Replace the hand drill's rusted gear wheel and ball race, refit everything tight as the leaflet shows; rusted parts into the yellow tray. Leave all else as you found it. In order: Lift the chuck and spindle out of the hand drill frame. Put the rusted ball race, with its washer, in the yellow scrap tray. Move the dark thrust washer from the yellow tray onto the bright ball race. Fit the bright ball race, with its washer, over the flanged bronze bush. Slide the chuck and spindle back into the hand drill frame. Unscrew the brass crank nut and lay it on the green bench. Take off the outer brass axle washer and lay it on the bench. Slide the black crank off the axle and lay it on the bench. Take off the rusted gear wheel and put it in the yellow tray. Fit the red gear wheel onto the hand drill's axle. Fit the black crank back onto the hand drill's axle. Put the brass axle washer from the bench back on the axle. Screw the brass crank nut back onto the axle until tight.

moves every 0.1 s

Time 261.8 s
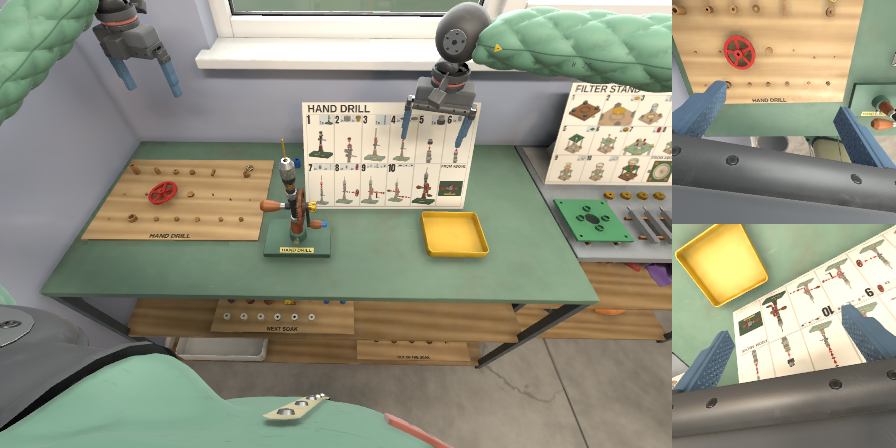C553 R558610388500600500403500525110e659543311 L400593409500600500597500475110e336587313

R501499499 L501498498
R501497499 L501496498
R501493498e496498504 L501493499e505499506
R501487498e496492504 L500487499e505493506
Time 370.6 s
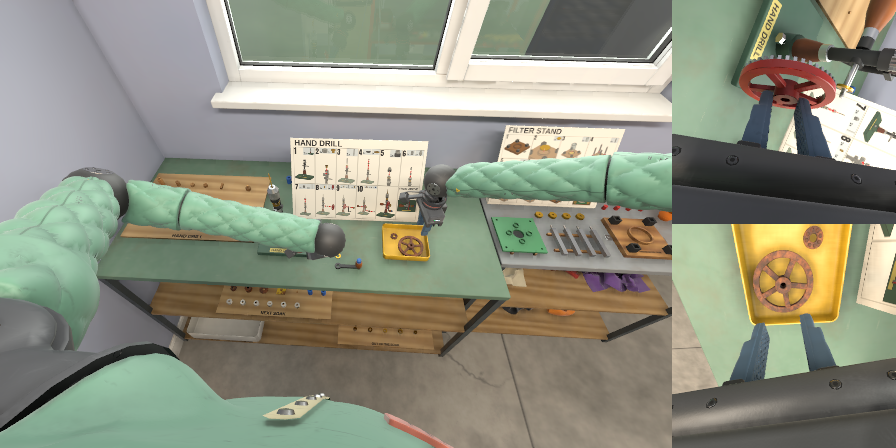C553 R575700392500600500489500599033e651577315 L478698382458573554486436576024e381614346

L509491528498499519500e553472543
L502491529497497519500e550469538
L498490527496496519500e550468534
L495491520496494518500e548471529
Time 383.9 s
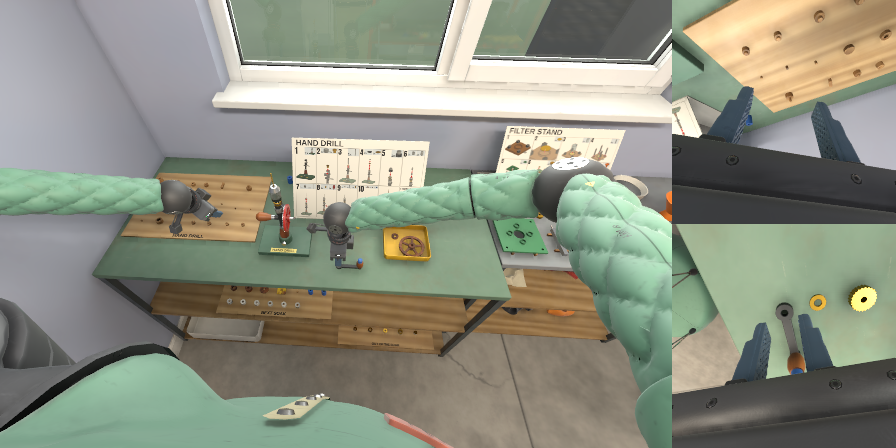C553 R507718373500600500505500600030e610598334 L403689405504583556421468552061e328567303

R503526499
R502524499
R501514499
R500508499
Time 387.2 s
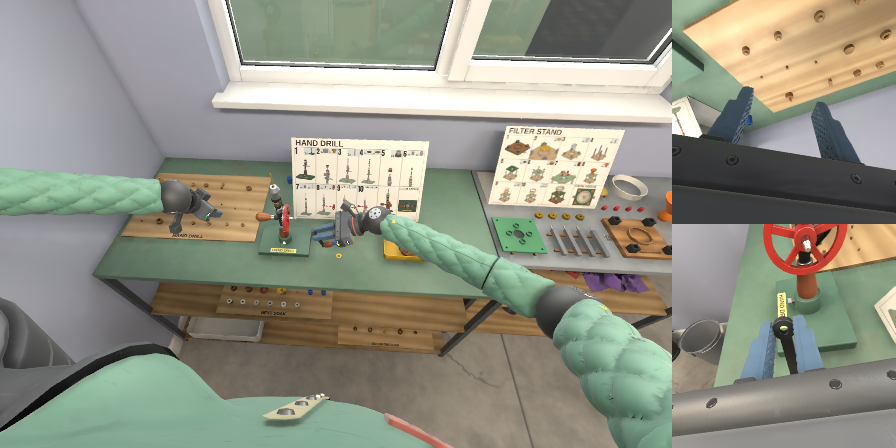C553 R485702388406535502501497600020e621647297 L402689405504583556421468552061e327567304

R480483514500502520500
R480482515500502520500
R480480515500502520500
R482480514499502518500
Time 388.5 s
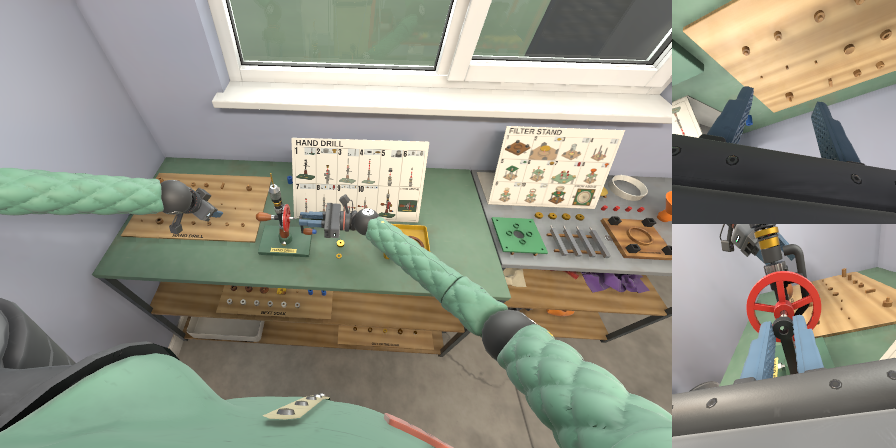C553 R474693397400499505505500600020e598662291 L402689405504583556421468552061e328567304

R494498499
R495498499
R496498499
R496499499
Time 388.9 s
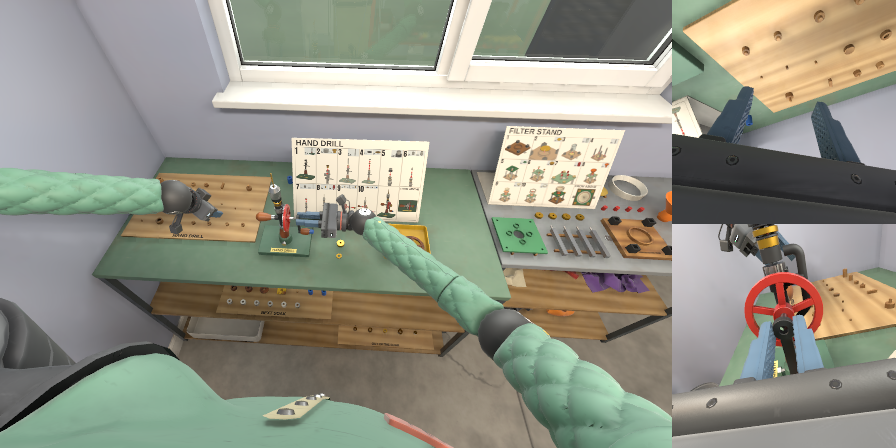C553 R472693397400499505505500600020e596662291 L402689405504583556421468552061e328567304

R495498499
R495498499
R495498499
R495498499
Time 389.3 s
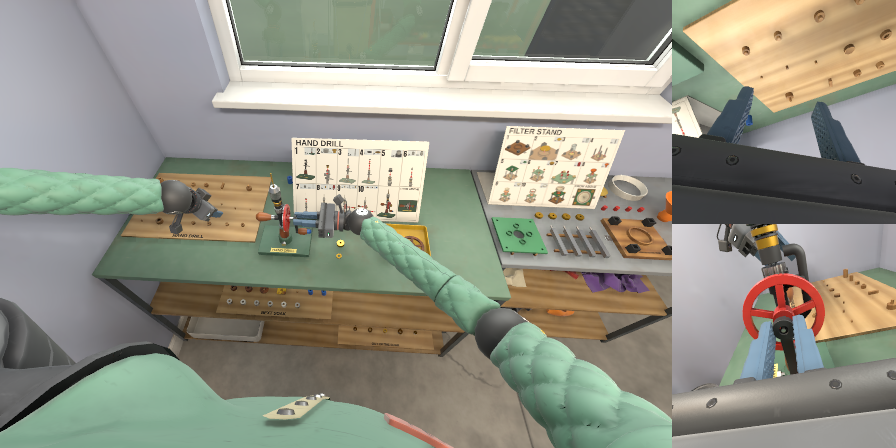C553 R470693397400499505505500600020e594662292 L402689405504583556421468552061e328567304

R494498499
R495498499
R495498499
R496498499500499499500
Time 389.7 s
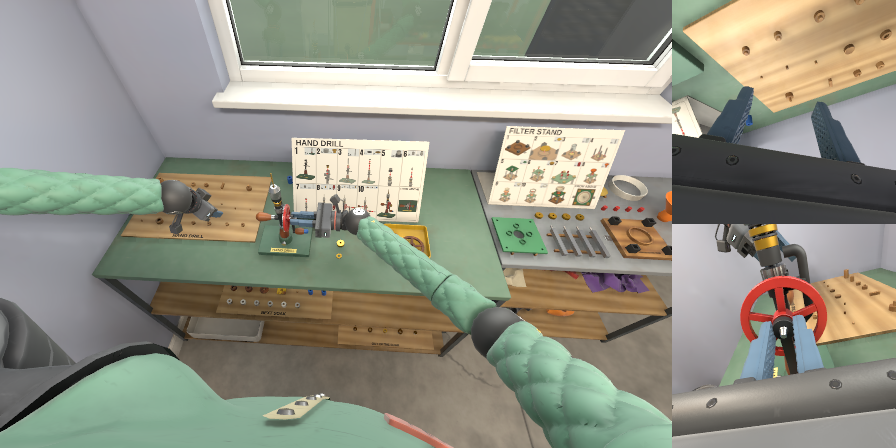C553 R467693397400499505505500600020e593663292 L403689405504583556421468552061e328567304

R495498499
R496498499500500500500
R501498498
hold
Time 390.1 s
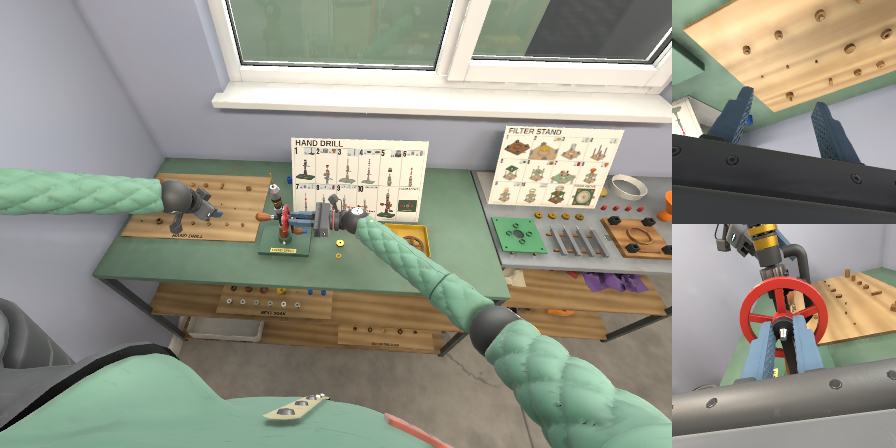C553 R466693397400500505505500600020e592662293 L402689405504583556421468552061e328567304

R501498499
hold
hold
hold
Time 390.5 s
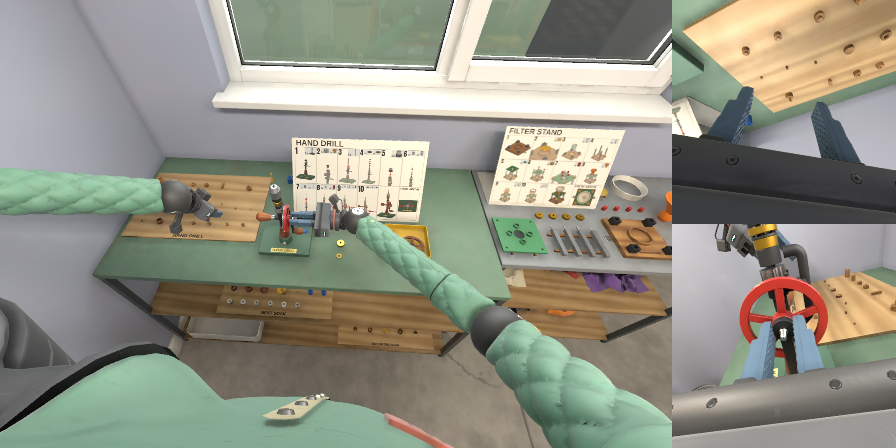C553 R467693397400500505505500600020e593662293 L402689405504583556421468552061e328567304

R501498499500500500511
hold
hold
R500499498
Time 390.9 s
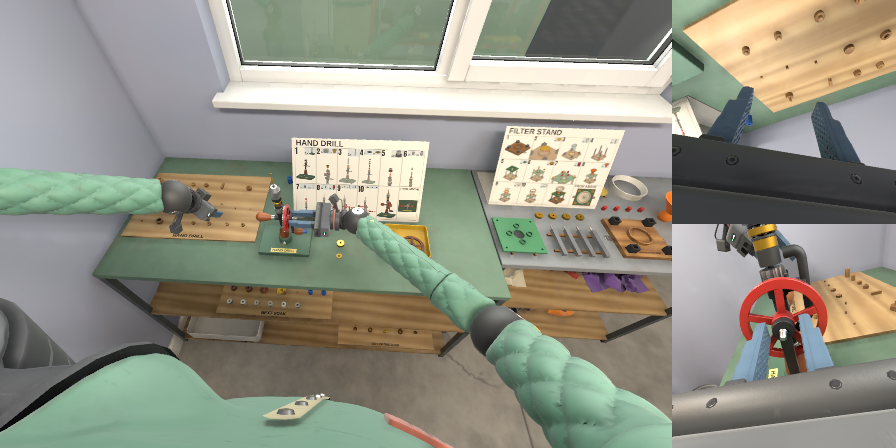C553 R467693397400500505505500600031e592662293 L403689405504583556421468552061e328567304

R506499498
R519498497
R526498497501500497500
R520501498500501490500
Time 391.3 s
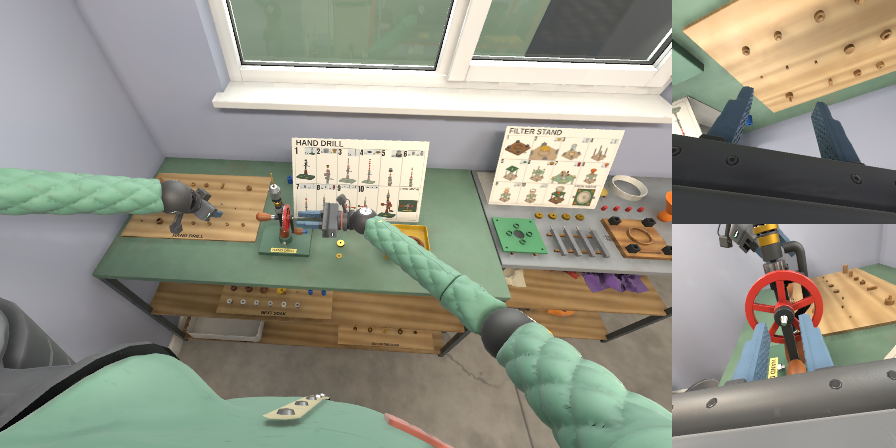C553 R474693397400504505505499600031e598662292 L403689405504583556421468552061e328567304

R510502498499502485500
R506504498499503482500
R505506497499502480500
R505506497499501480500
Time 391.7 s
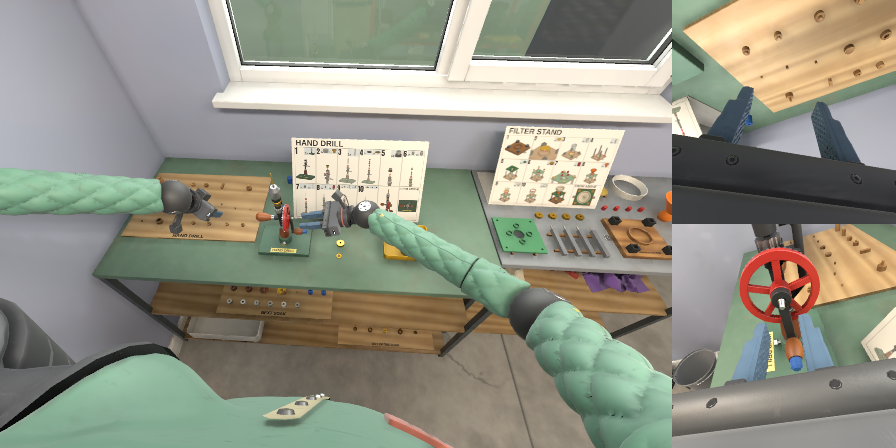C553 R476696396405530508508499600031e610652298 L402689405504583556421468552061e328567304

R507506496499501480500
R509508495499501480500
R510508495498501481500
R511508494498501480500
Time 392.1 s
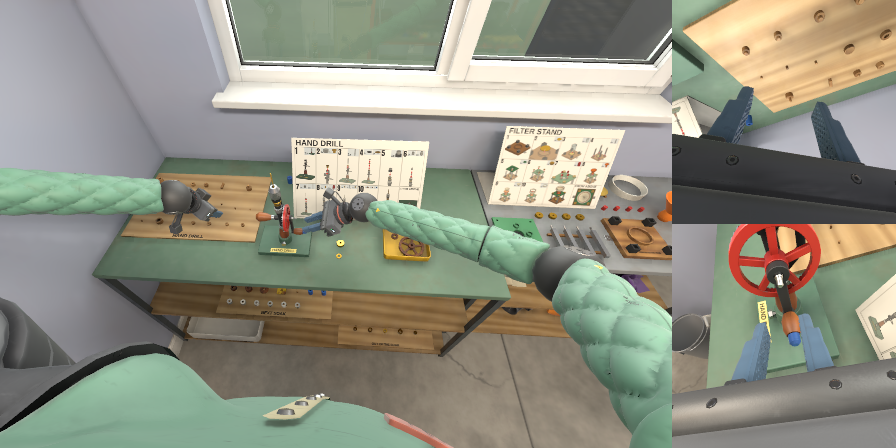C553 R479700395417555509510499600031e619633312 L402689405504583556421468552061e327567304

R513508493498500480500e498446538
R514508494498500480500e491449536
R516510493497500480500e486455531
R516510492497500480500
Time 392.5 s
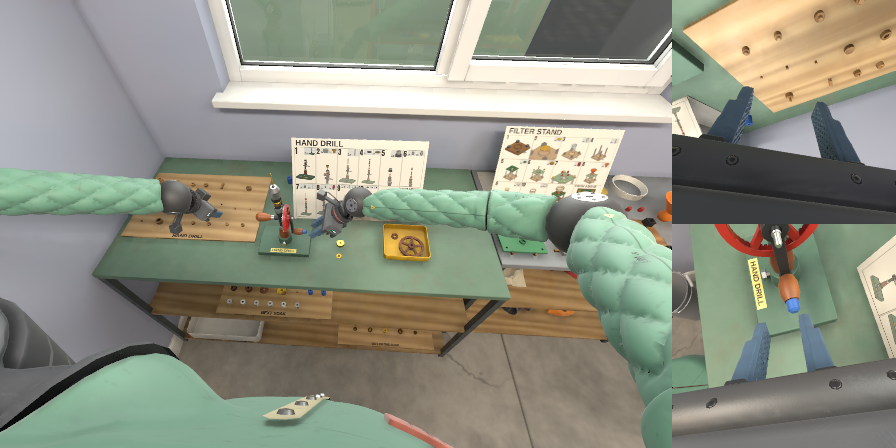C553 R485705392436577507510499600031e619610325 L402689404504583556421468552061e327567303

R518510492498500480500
R520510491498499480500
R521510490497499480500
R522511490498499480500
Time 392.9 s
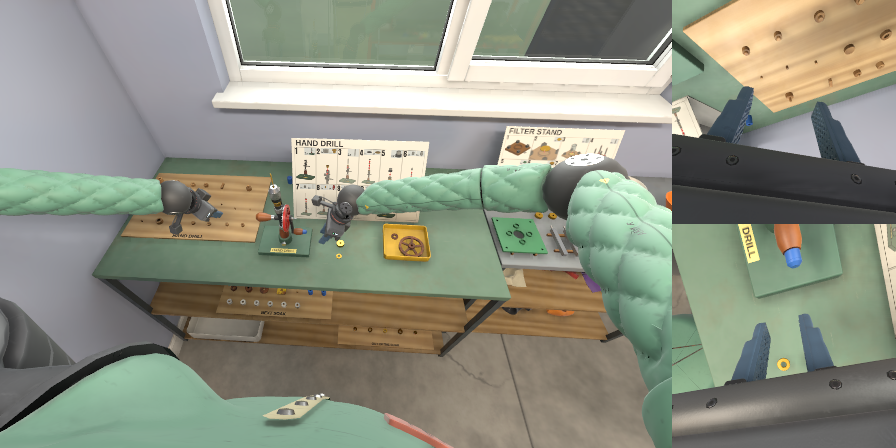C553 R494710389461592504509499600031e613596334 L402689404504583556421468552061e328567303

R522512490498499480500
R524512489498499480500
R524511488498498481500
R524512488498498481500
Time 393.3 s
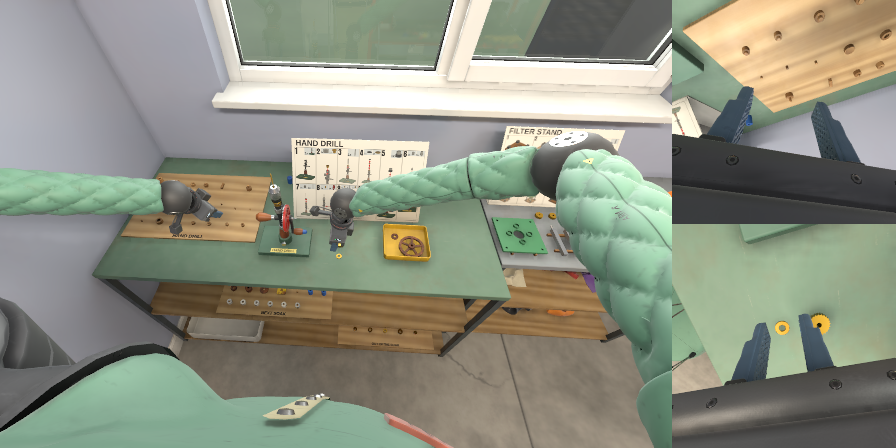C553 R504715385488599501506499600031e606588339 L402689404504583556421468552061e328567303

R520510490499498483500
R512504494500499490500
hold
hold
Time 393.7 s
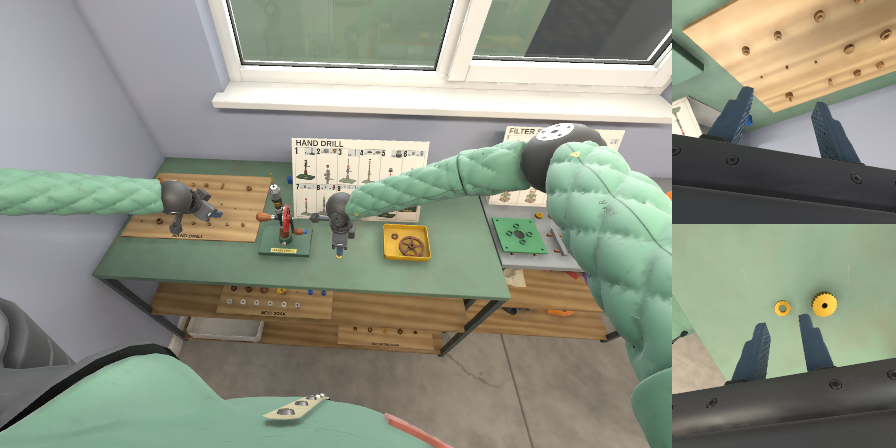C553 R508718383500600501505499600031e601585341 L403689404504583556421468552061e328567303

hold
R499516498499500500500
R498531498e481528498
R498530497
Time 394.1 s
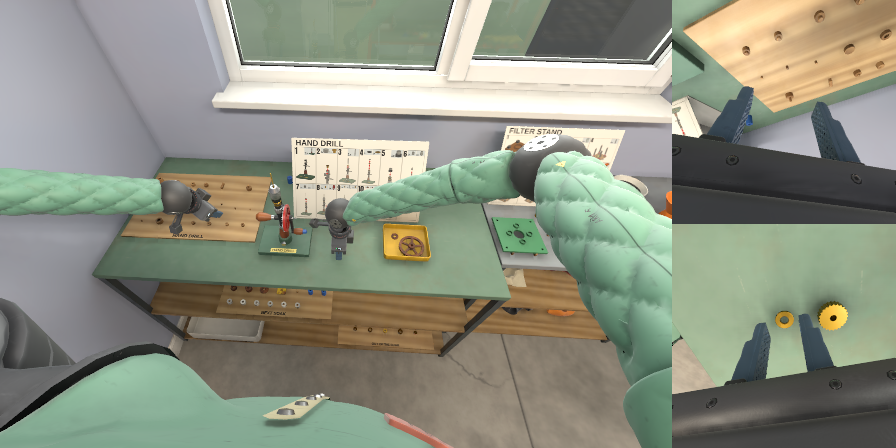C553 R507726383500600500505500600031e598590340 L402689404504583556421468552061e328566303

R500516499
R501507499
hold
hold
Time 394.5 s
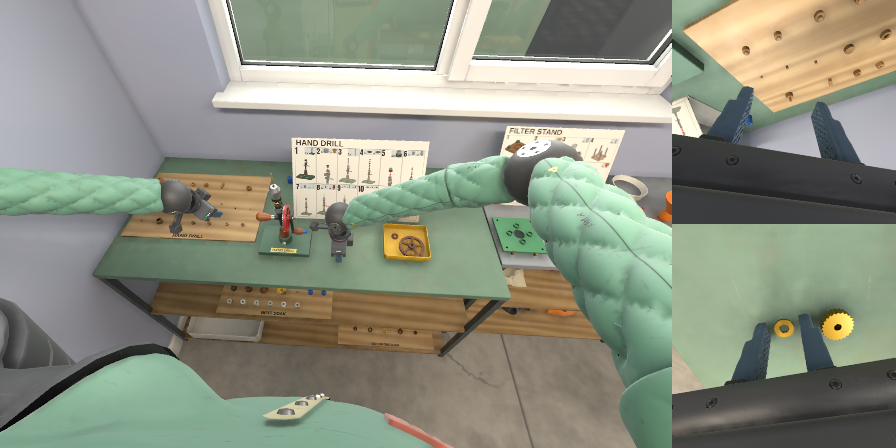C553 R507729383500600500505500600031e596593340 L403689404504583556421468552061e328567303

R501501498500499500482
hold
hold
hold
R500496499
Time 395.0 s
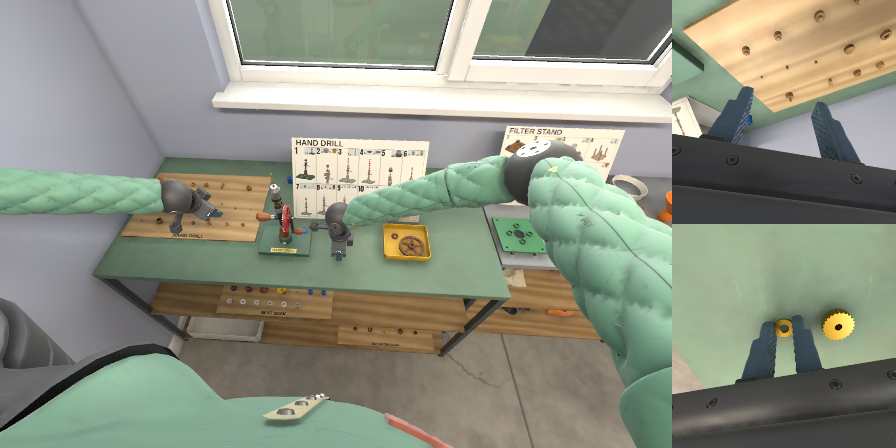C553 R508729383500600500505500600018e596593340 L403689405504583556421468552061e328567304

R500487499
R499482500500500505500
R497485500501500512500
R495491499501500518500
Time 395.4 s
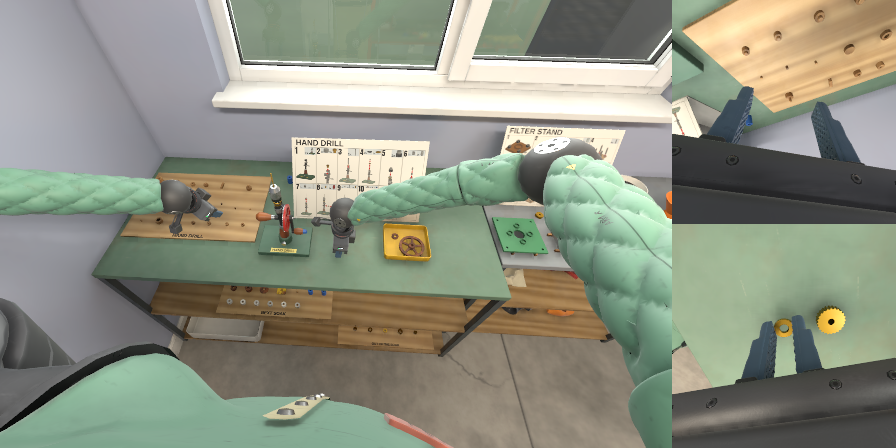C553 R506723383489599501504500600018e602591339 L403689404504583556421468552061e328566303

R493492500501500520500
R492492502501499520500
R489492502501499520500
R488491503501500520500
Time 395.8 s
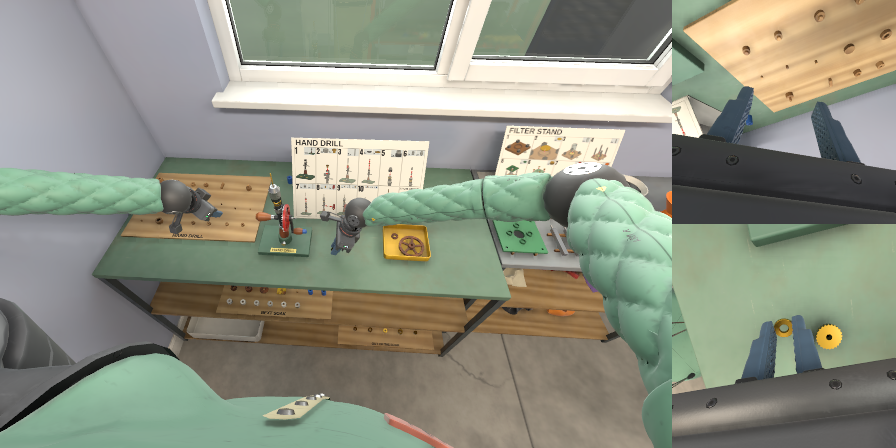C553 R502721384465594501503500600018e614599332 L402689404504583556421468552061e327567303

R487489503501500520500
R487488503501500519500
R487487504501500520500
R487486504501500520500
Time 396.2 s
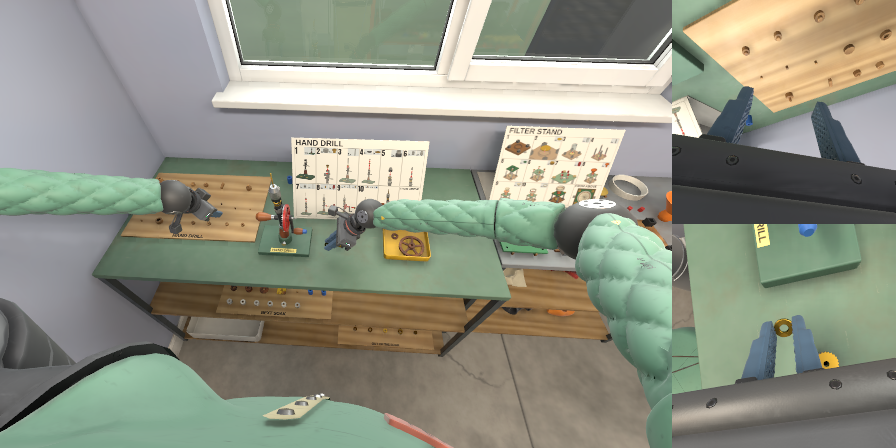C553 R496716387437578501503501600018e623612323 L402689404504583556421468552061e327567303

R487485505502500520500
R485484505502500520500
R485483505501500520500
R484482506501500520500
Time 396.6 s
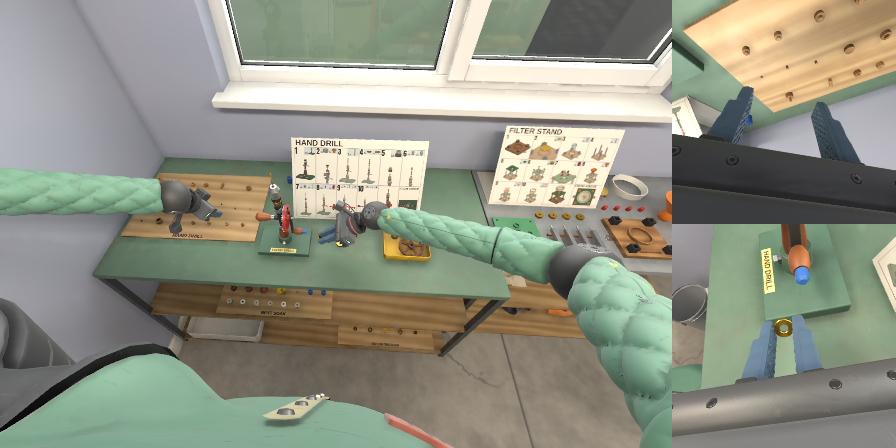C553 R490709389418557502503500600018e624630311 L402689405504583556421468552061e327567303

R483481506501500520500
R483481506501501520500
R483480506501501520500
R483479506501501520500
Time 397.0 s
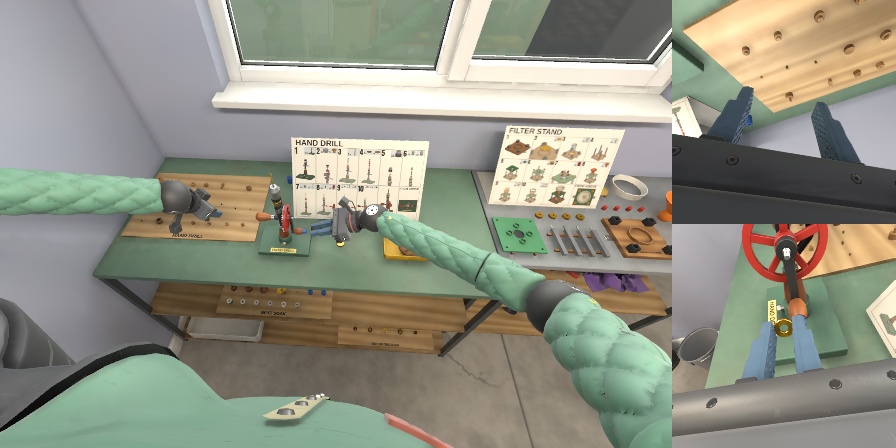C553 R483702393405532503503500600018e617646300 L402689405504583556421468552061e327567304

R482478506501501520500
R483478507501501520500
R482478508501501520500
R486483506501501516500
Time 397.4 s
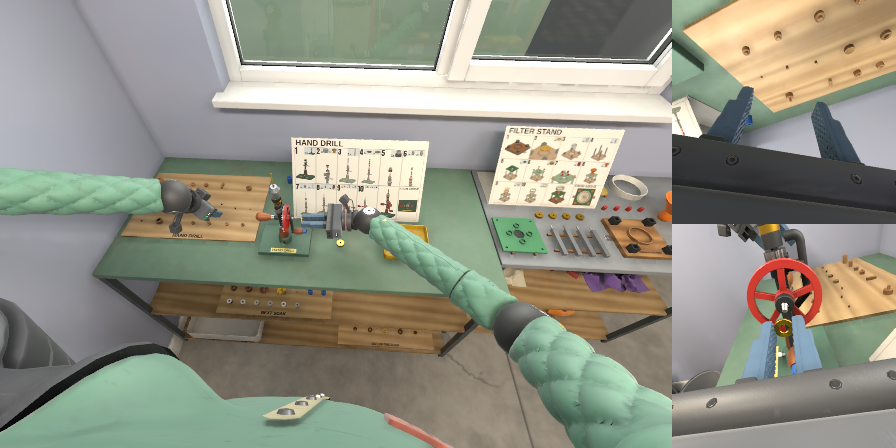C553 R476694396400507504504500600018e603658293 L402689405504583556421468552061e327567304

hold
R500496499500500502500
hold
R501498499
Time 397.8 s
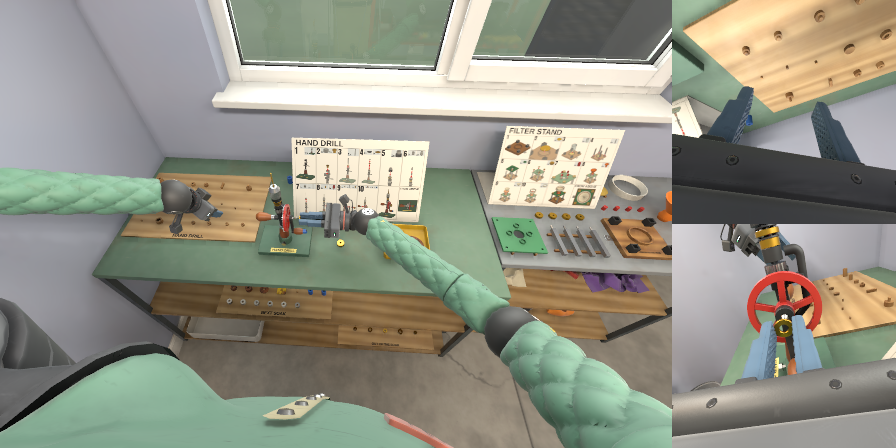C553 R475692397400499505505500600018e599661292 L403689405504583556421468552061e328567304

R499498499
R496497499
R494497499
R495497499
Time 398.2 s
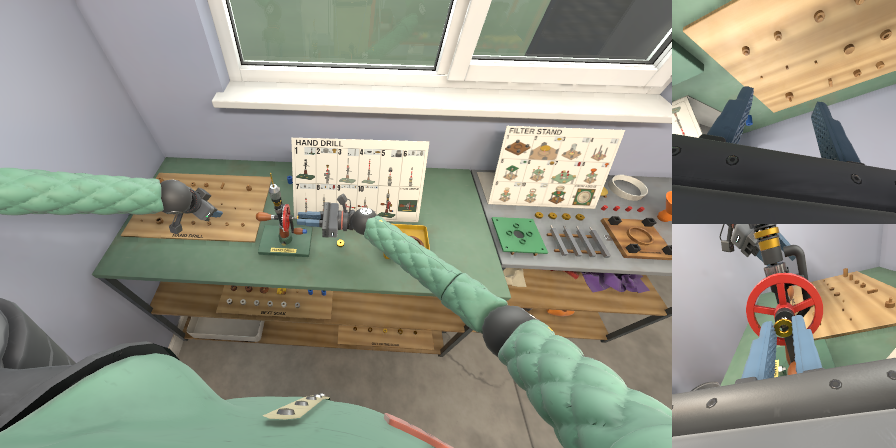C553 R473692397400500504504500600018e598661293 L402689405504583556421468552061e328567304

R495498499
R495498499e491495509
R495498499e491495509
R496498499e490497507
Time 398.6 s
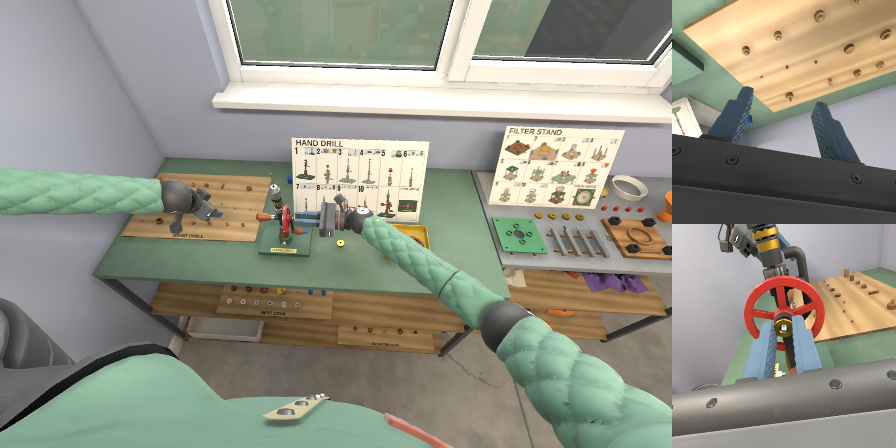C553 R470692397400500504504500600018e597660294 L402689405504583556421468552061e328567304

R495499499e488500505
R495499499e488499505
R494498499e488499506
R494497499e488499506
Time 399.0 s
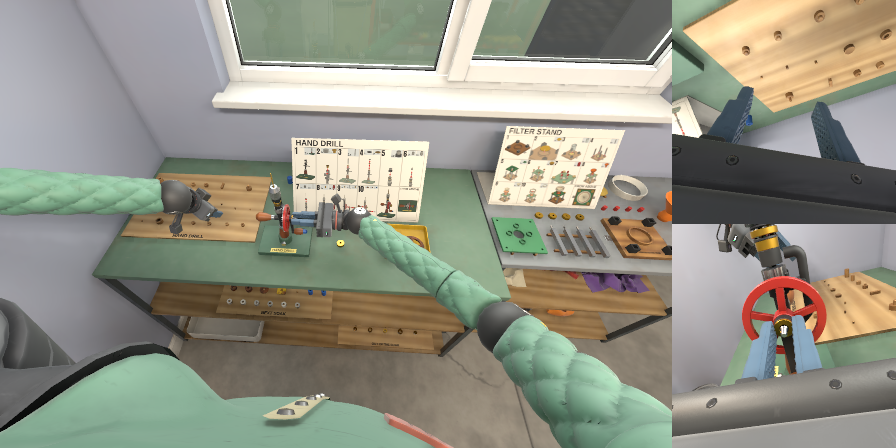C553 R468692397400500504504500600018e596660294 L402689405504583556421468552061e328567304

R501498498e493499504
hold
hold
hold
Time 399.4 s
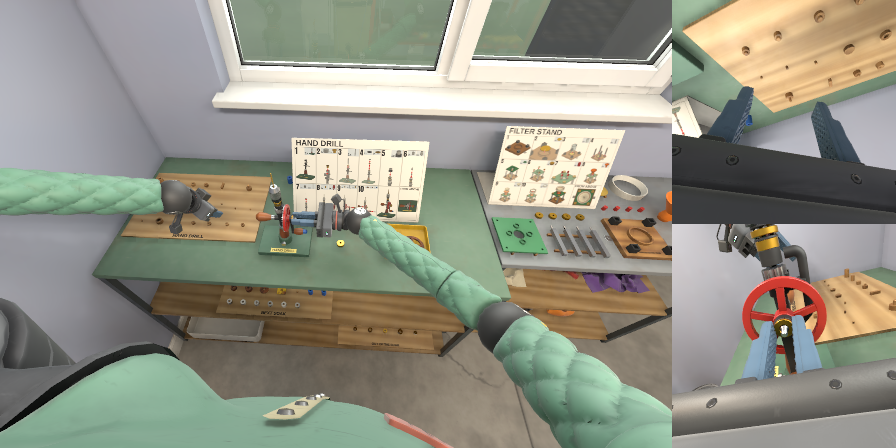C553 R469692397400500505505500600018e596660294 L402689405504583556421468552061e328567304

hold
hold
R500498499500500500511
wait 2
R501498499
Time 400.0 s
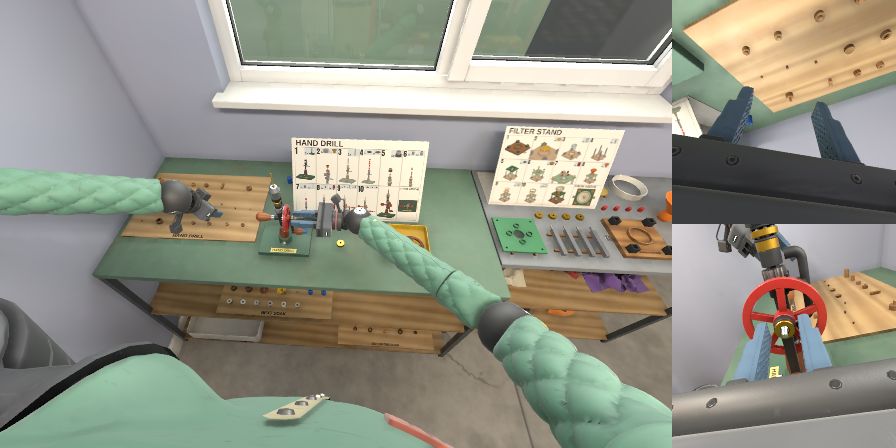C553 R468692397400500505505500600029e596660294 L402689405504583556421468552061e328567304

R502498499500500500508
R510498498500500499500
R520499497500500497500
R522501498500499491500
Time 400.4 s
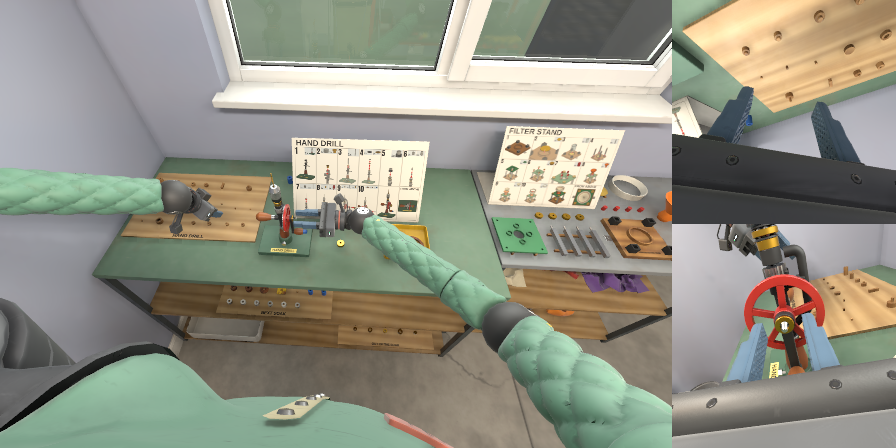C553 R472692397400502505505500600037e600659294 L403689405504583556421468552061e328567304

R516503498500499485500
R511505499500500482500
R510508498499500481500
R511509499499500481500
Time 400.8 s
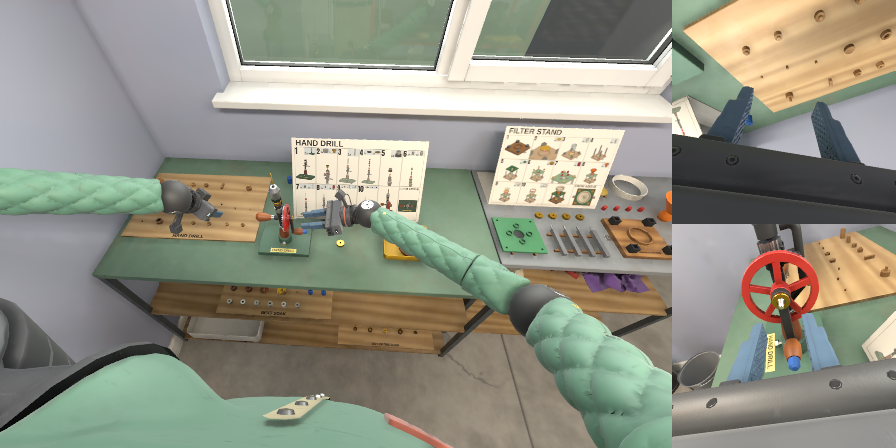C553 R477695397403526504504500600037e611648301 L402689405504583556421468552061e327567304

R512508499499500481500
R513509498499500481500
R513509498499500480500
R514510498499500481500
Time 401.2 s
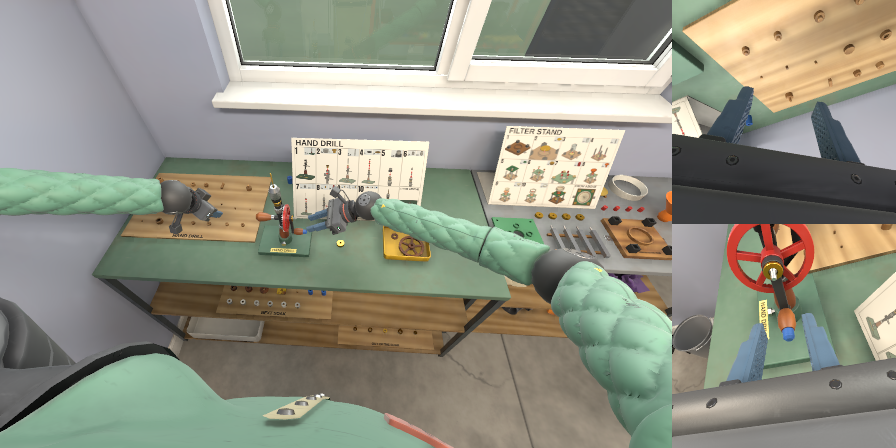C553 R482700396414551504505500600037e619631312 L402689405504583556421468552061e327567303

R515510499499500480500
R515510497499499481500e491454532
R516509498499499480500e486454532
R516510498499500481500e482460528
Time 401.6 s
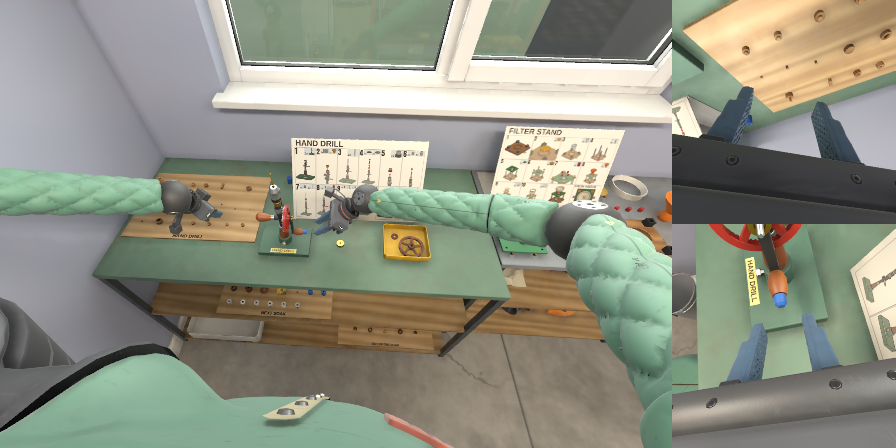C553 R489705396431573503505500600037e619611325 L402689405504583556421468552061e327567303

R516510498499500480500
R518509498499500480500
R517509497499500481500
R518509497499500480500
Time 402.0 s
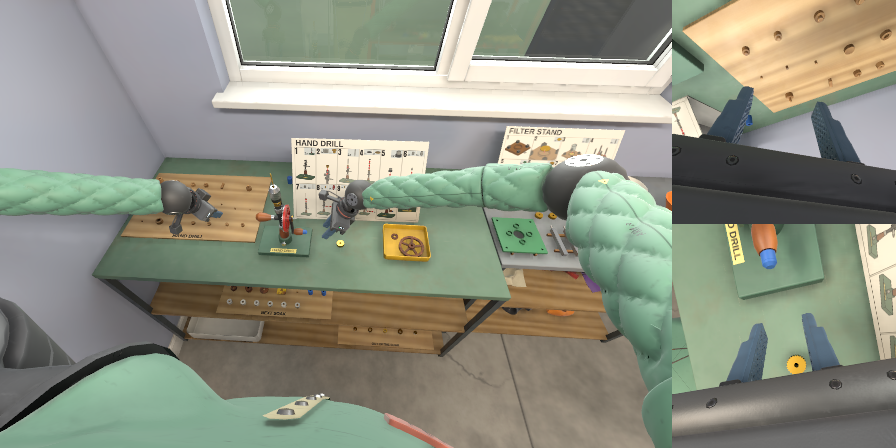C553 R496710396454589502505500600037e612594335 L402689404504583556421468552061e328567303

R518509497499500480500
R518509498499500481500
R519510498499500481500
R519509498499500480500
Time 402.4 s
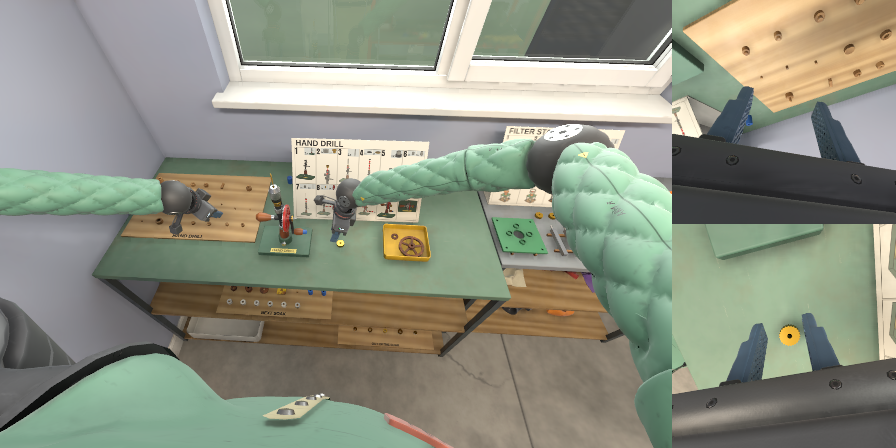C553 R502714395477597502505500600037e602585341 L402689404504583556421468552061e328567303

R519508497499500480500
R513504498499500486500e477505504
R506501498
hold
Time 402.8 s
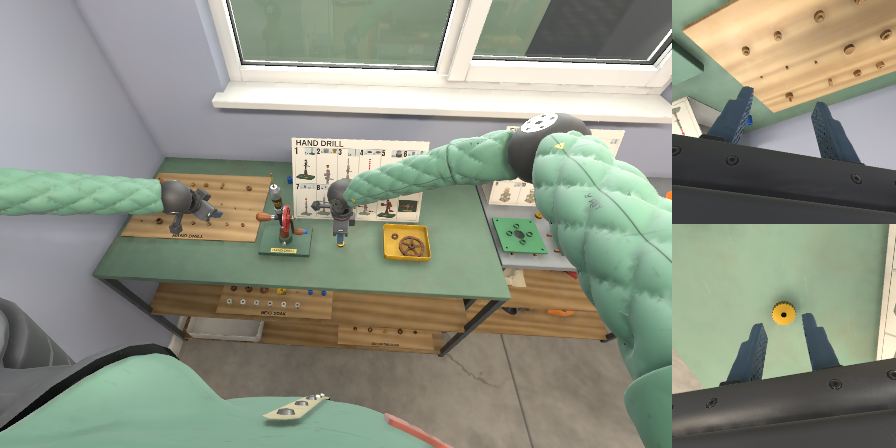C553 R509717395500600500505500600037e595582343 L403689404504583556421468552061e328567303

hold
R501511498
R501523499
R500523498
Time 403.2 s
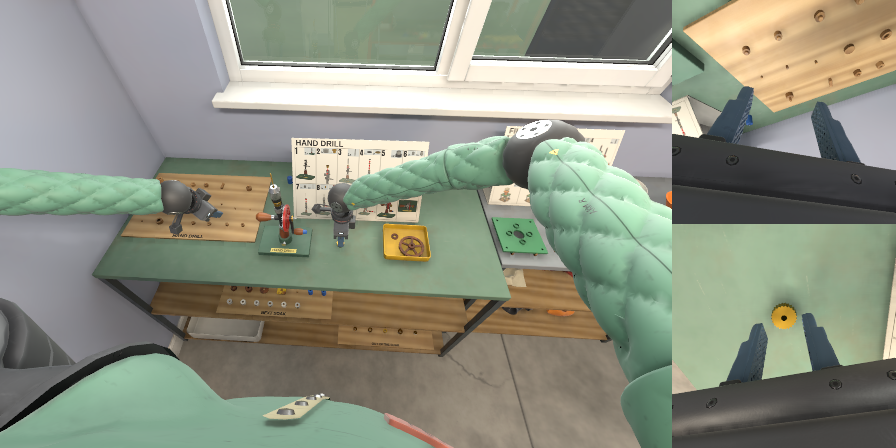C553 R509722395500600500505500600037e593586342 L402689404504583556421468552061e328567303

R500515499e494526494
R500511499e497526493
R502510498e497526493
R501505499
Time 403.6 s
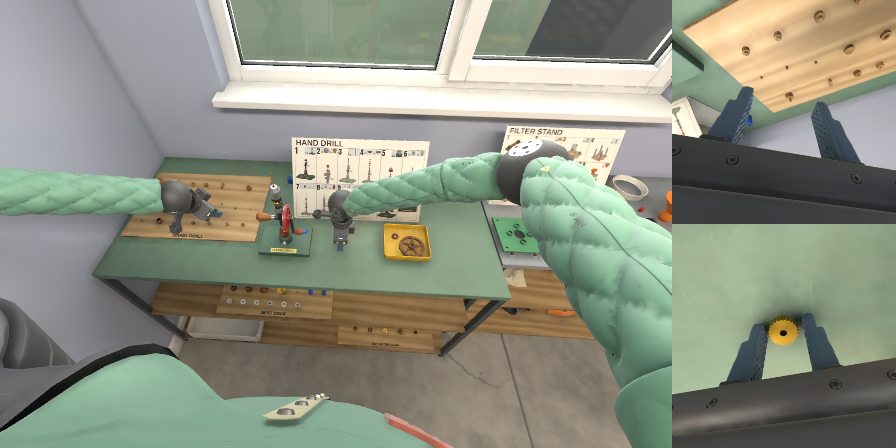C553 R509728395500600500505500600037e593594340 L403689404504583556421468552061e328567303

hold
hold
R500500498500500500463
hold
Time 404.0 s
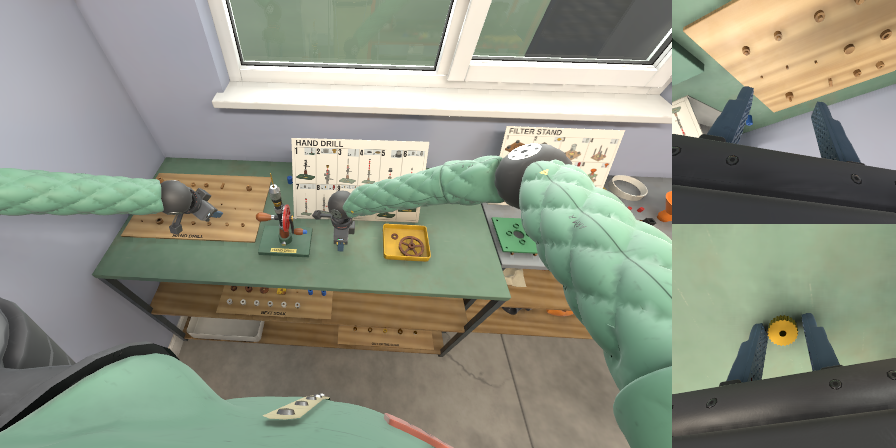C553 R509729395500600500505500600034e593595340 L402689405504583556421468552061e328567304

hold
hold
R501495498
R501486498
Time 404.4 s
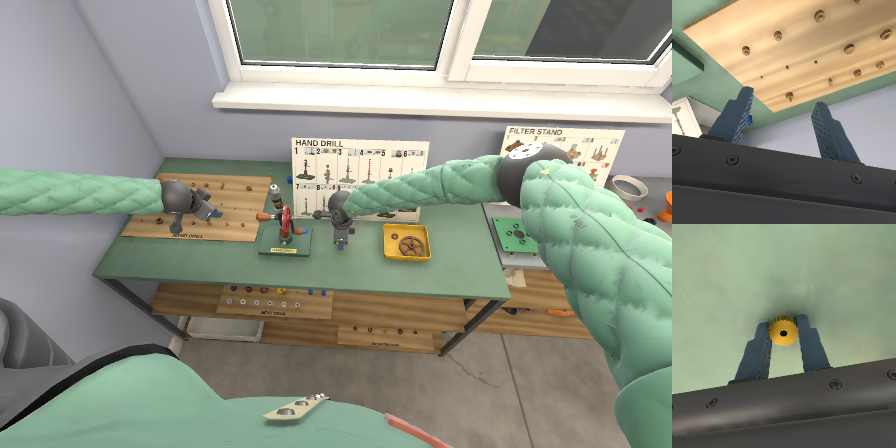C553 R509728395500600500505500600027e593594340 L403689404504583556421468552061e328567303

R499481500501500505500
R495484500501500512500
R493489499501500518500
R491490499501500520500
